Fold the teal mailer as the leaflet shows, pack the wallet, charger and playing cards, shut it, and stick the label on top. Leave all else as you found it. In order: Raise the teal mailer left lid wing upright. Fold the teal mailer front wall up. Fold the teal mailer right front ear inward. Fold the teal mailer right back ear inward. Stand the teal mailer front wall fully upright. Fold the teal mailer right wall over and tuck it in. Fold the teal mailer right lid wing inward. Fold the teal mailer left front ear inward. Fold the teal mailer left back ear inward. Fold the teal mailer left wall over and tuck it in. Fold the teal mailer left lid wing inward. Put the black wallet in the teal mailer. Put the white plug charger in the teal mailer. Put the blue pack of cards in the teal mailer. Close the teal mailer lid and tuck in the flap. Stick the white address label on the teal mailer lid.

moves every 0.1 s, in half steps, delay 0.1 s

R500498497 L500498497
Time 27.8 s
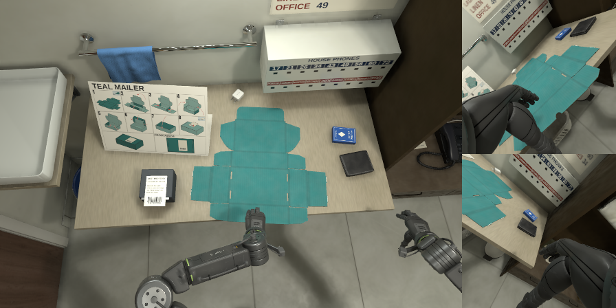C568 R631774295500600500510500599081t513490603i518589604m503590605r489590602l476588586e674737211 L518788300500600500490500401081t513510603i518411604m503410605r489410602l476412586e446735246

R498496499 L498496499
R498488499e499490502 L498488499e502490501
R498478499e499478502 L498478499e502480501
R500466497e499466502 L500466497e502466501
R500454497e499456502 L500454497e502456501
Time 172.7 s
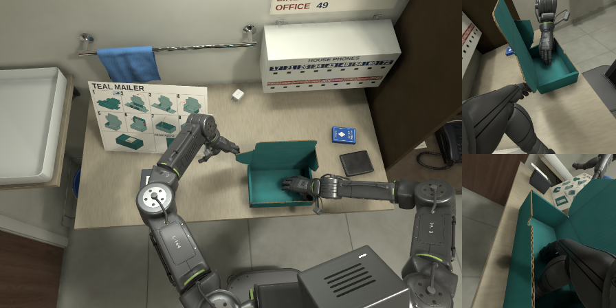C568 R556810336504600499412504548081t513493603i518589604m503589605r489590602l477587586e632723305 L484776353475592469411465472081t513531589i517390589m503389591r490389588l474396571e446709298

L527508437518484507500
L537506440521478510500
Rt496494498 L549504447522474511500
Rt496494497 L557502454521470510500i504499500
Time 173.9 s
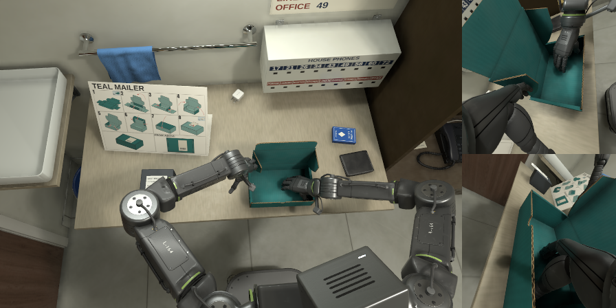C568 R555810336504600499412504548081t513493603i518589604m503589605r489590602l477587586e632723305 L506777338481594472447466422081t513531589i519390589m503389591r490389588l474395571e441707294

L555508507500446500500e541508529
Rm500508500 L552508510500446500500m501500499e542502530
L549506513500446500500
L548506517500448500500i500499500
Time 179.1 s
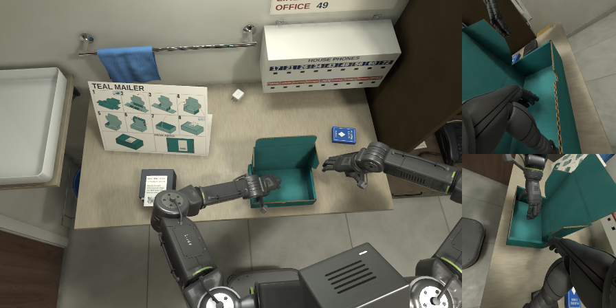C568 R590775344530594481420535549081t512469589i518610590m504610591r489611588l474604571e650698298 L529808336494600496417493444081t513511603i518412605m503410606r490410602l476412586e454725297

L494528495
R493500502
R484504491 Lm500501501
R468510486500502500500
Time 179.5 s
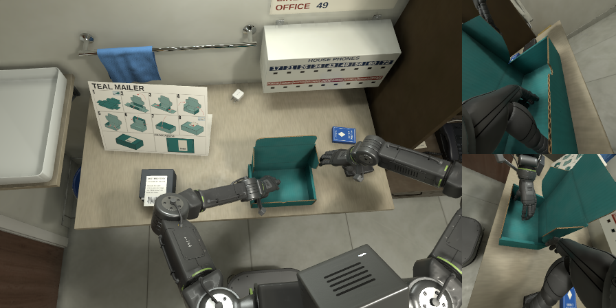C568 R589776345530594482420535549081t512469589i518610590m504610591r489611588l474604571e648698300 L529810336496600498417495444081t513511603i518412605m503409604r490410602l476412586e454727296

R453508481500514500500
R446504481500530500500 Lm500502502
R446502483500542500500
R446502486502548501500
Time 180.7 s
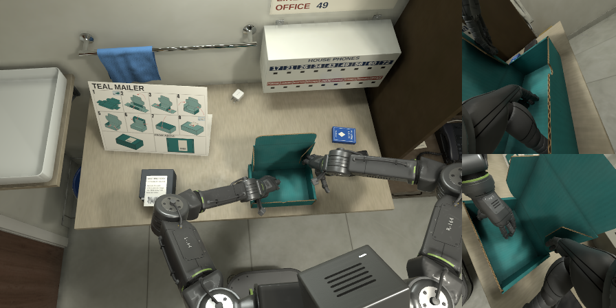C568 R566778341514594468466535587081t512469589i518610590m503609591r489611588l474604571e634701310 L529810336497600498417496444081t513511603i518412605m503410605r490410602l476412586e454727296

R454506514500550500500 Lm500502503
R458508519500548500500m501503499
R461508528500544500500
R468508535500536500500
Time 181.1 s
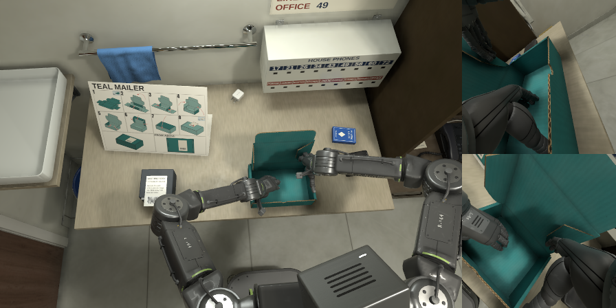C568 R558779344504594465493535593081t512469589i518610590m503611591r489611588l474604571e627704313 L529810336497600499417497444081t513511603i518412605m504410606r490410602l476412586e454727296

R479506532500524500500m502502499
R490504518502510501500
R507500495502490501500m502502498e507494498 Lm499503501
R522494477500472500500e530486489
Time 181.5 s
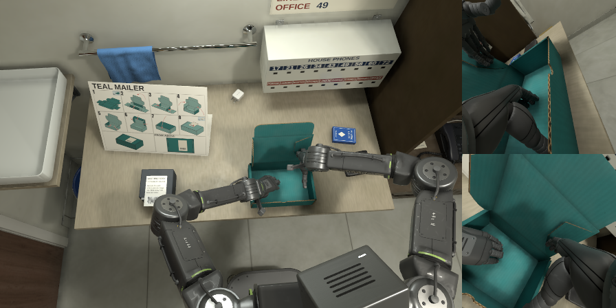C568 R556780347501594466499534594081t512469589i518610590m503610591r489611588l474604571e624705315 L529810336497600499417497444081t513511603i518412605m504410606r490410602l476412586e454727296

R534492469500460500500e543480483
R540490471500454500500m502502498
R545492478500450500500
R546492486499450502500
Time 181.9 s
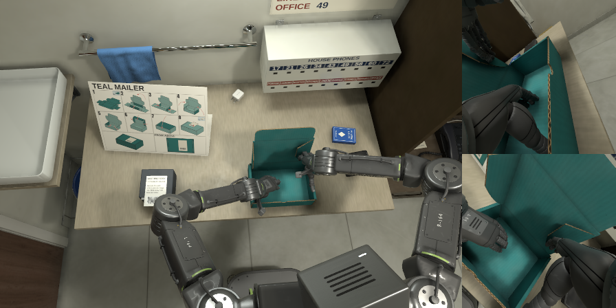C568 R562779342509594467479534592081t512469589i518610590m504611590r489611588l474604571e630702312 L529810336497600498417497444081t513511603i518412605m503410605r490410602l476412586e454727296

R546494492497450500500
R545494493497450500500m500502499
R544494495500450500500
R545494496500452500500m499502500
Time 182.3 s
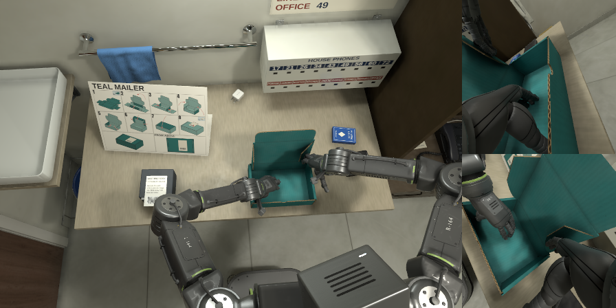C568 R569778341517594469456535583081t512469589i518610590m505611590r489611588l474604571e637701308 L529810336497600498417497444081t513511603i518412605m503410605r490410602l476412586e454727296

R552492497500452500500m499501500
R561490499500452500500
R570488501500452500500
R574486502500452500500m500499500e542482465
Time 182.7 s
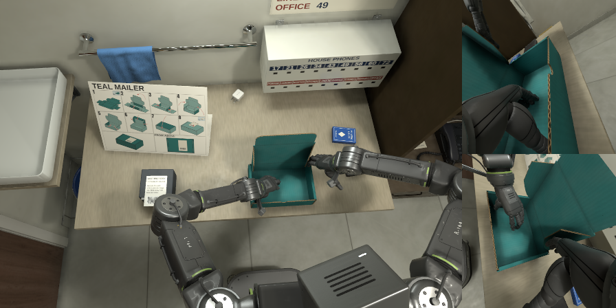C568 R578777341524594475436535569081t512469589i518610590m504612590r489611588l474604571e644699303 L529810336497600498417497444081t513511603i518412605m503410605r490410602l476412586e454727296

R578486503498452499500
R576486503500454500500
R556490502500466500500
R533494501500478500500
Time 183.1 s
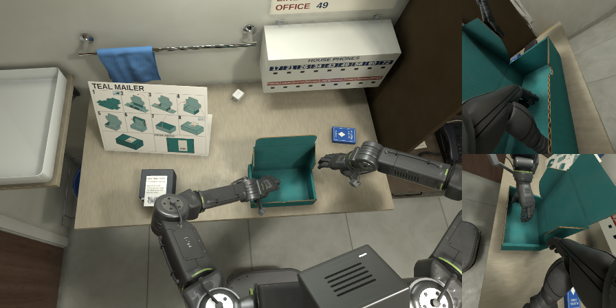C568 R590775342529594481422535552081t512469589i518610590m504611590r489611588l474604571e650697297 L529810336497600498417497444081t513511603i518412605m503410605r490410602l476412586e454727296

hold
hold
hold
hold
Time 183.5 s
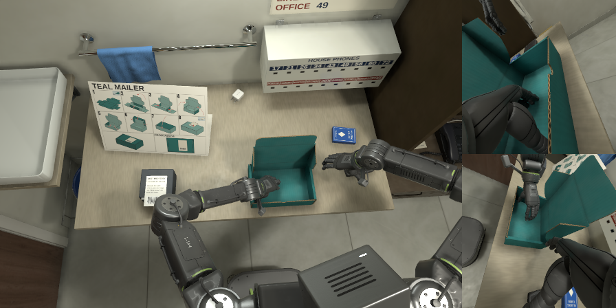C568 R591774342530594482420535548081t512469589i518610590m504611590r489611588l474604571e651697297 L529810336497600498417497444081t513511603i518412605m503410605r490410602l476412586e454727296

R522516521506520505500t500503503i500498502m500497503r500497502l501497503 L503474497495498506500
R542532540514538509500t500508507i500492506m500491507r500492507l502495505 L508434499495496506500
R560546556520554514500t500511509i500491508m500490508r500491507l501497503 L508392499495494506500
R570548559522560514500t500504504i500499501m500500499r500495504l500499501 L504368493496494505500m500499499
R570548559524562515500t500496497i500499501m500499501l500498502 L485370472494484508500e462430502
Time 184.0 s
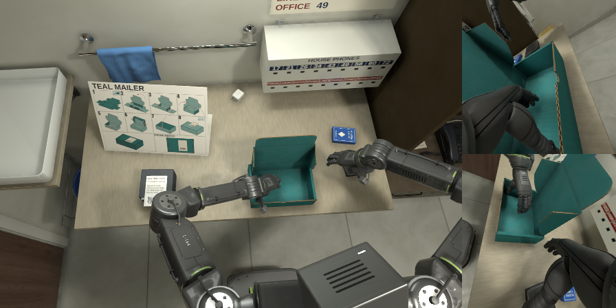C568 R598780349521596484431526567081t512478597i517603596m504603597r489603594l476598578e654700293 L530798336494600496419493442081t513511603i518412605m503412607r490410602l476412586e451721297

R572550560526562516500t500498498i500495503m500495503r500496503l500498502 L465380452490474512500e452432491
R571552562526562516500t500502501m500496504 L444390442490464512500e441438477
R571554562526562516500m500496503r500497502 L427396447492456509500
R571552562527562515500t500503502 L410400461500452503500
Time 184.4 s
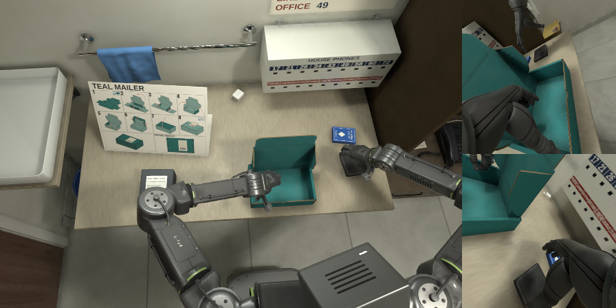C568 R609788359508599491455512589081t512477596i517598599m504600599r489599597l476596579e656705291 L524780329490599491429487431081t513511603i518412605m503411606r490410602l476412586e443711295

R566550558524560515500t500503502m500499500 L396408475508448496500
R549536541519546511500t500506502i500496501m500497500 L381424492514446493500
R528522523t501500500i501500500m499500500 L371440507515446492500
Rt501500500i500501499m500501500 L365456520515446492500
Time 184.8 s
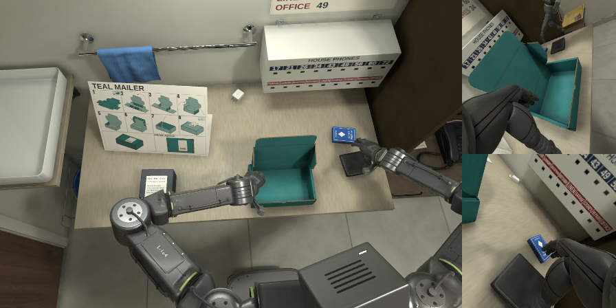C568 R617794367501600500480500598081t513482598i518596600m503598600r489599597l476596579e655711289 L507768327495600494451492413081t513511603i518412605m503411606r490410602l476412586e429706282

Rt500499500m500501500 L370468527515448492500e441478409
L403480523511462493500
hold
hold
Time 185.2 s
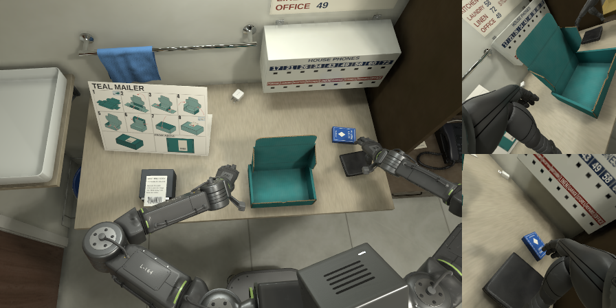C568 R617795367500600501481499598081t513481598i517598599m503599600r489599597l476596579e655711289 L492764331500600499470499405081t513511603i518412605m503411606r490410602l476412586e421703270

hold
hold
hold
hold
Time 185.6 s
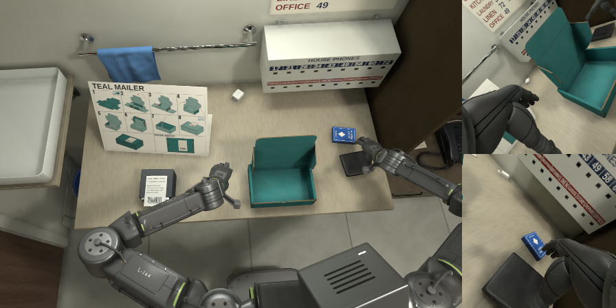C568 R617795367500600501481499598081t513481598i517598599m503599600r489599597l476596579e655712289 L490764331500600500472500404081t513511603i518412605m503411606r490410602l476412586e421703269

hold
R498498499 L500498497
L498498496
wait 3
R498534499
R498568499e473534519
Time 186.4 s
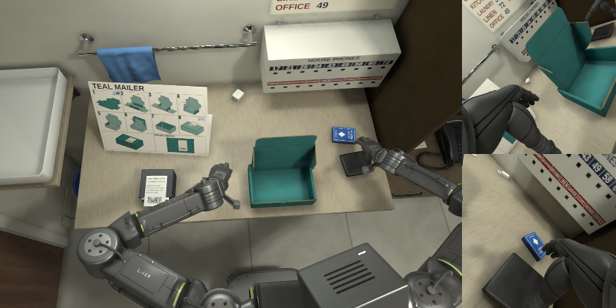C568 R617797368500600501481499598081t513481598i517598599m503599600r489599597l476596579e655712290 L490764331500600500472500404081t513511603i518412605m503411606r490410602l476412586e421703269

R500582497
R500570497
R500554497
R500542497
